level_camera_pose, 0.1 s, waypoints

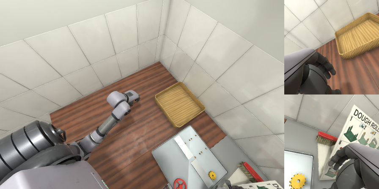R 492 798 -196, -4 100 -2, 100 4 4, 52, tips 15 13 124, 24 80 125, 5 81 125, -11 40 66, -27 38 60. L -56 721 304, 0 100 0, -68 0 -73, 33, tips 15 -23 124, 23 -71 126, 5 -71 126, -11 -40 66, -27 -37 59. Base. Head 43 63. Camera 939, 0 89 46, 100 0 0
R623700201496600498600504504052t500500500i500500500m500500500r500500500l500500500 L486680326500600500432500427033t500500500i500500500m500500500r500500500l500500500 B500500500 E500500

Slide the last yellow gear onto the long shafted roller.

R622704206499598478600500494052t500501500 L486680326500600500431500427033i500499500m500500499r500499499
